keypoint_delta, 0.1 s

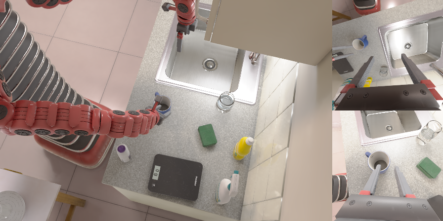R 4 1226 466, 33 80 50, 83 0 -56, 40. L 81 1030 691, 0 100 0, 39 0 92, 80. Camera 1355, 1 94 35, 100 -1 0

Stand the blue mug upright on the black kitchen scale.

R507517511 L500500500500500500500500500
